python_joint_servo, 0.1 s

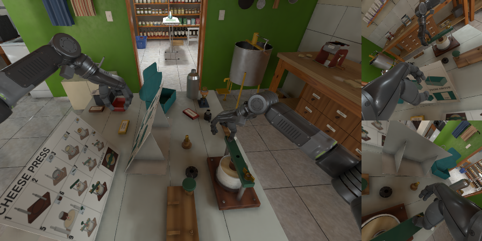R joints 59 43 -50 82 75 -67 -14, 570 -232 189, -1 1 -100, 75 67 0, 53, tips 16 11 124, 24 79 125, 6 79 125, -10 41 65, -22 39 59. L joints 96 28 -82 49 118 -80 -57, 601 161 338, 0 0 -100, -20 98 0, 31, tips 15 -24 124, 23 -70 125, 6 -70 125, -10 -40 66, -22 -40 59. Torso joints 362. Base. Camera 80 -10 667, 78 -8 -62, -10 -99 0
right.servo_j([1.037, 0.758, -0.881, 1.434, 1.302, -1.166, -0.251])
right.gripper.move(0.053)
right.move_thumb(0.016, 0.011, 0.124)
right.move_index(0.024, 0.079, 0.125)
right.move_middle(0.006, 0.079, 0.125)
right.move_ring(-0.010, 0.041, 0.065)
right.move_little(-0.022, 0.039, 0.059)
left.servo_j([1.677, 0.484, -1.437, 0.860, 2.056, -1.400, -0.987])
left.gripper.move(0.031)
left.move_thumb(0.015, -0.024, 0.124)
left.move_index(0.023, -0.070, 0.125)
left.move_middle(0.006, -0.070, 0.125)
left.move_ring(-0.010, -0.040, 0.066)
left.move_little(-0.022, -0.040, 0.059)
torso.move(0.362)
base.move(0.000, 0.000, 0.000)

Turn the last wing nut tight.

right.servo_j([1.092, 0.674, -0.880, 1.254, 1.326, -1.172, -0.382])
right.gripper.move(0.050)
right.move_thumb(0.015, 0.015, 0.124)
right.move_index(0.024, 0.080, 0.125)
right.move_ring(-0.010, 0.040, 0.066)
right.move_little(-0.021, 0.040, 0.059)
left.servo_j([1.676, 0.481, -1.437, 0.856, 2.056, -1.400, -0.988])
left.move_ring(-0.010, -0.040, 0.065)
left.move_little(-0.021, -0.040, 0.059)
